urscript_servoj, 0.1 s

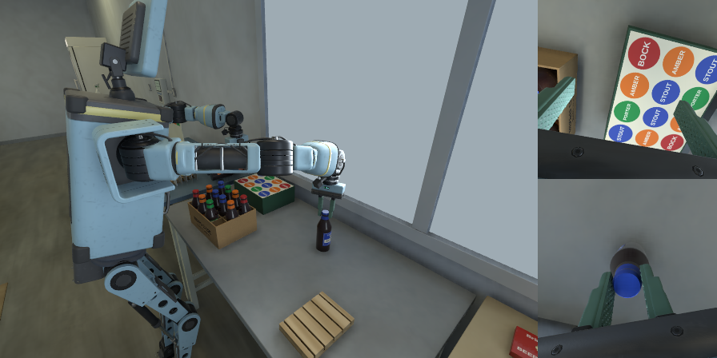R joints 104 39 -110 55 99 -83 -10, 561 -414 923, -18 -9 -98, -42 91 -1, 29. L joints 104 29 -95 86 90 -84 -33, 529 145 992, 1 -1 -100, 100 1 1, 110. Torso joints 487. Base. Camera -82 -933 1444, 54 73 -42, 79 -61 -3
servoj([1.8103, 0.6841, -1.9268, 0.9669, 1.7318, -1.4571, -0.1727]) # right
rq_move(188) # right
servoj([1.8235, 0.5090, -1.6503, 1.5015, 1.5708, -1.4724, -0.5716]) # left
rq_move(0) # left
set_torso([0.487])
set_base([0.000, 0.000, 0.0000])

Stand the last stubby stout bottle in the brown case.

servoj([1.8130, 0.6854, -1.9262, 0.9693, 1.7318, -1.4597, -0.1717]) # right
rq_move(255) # right
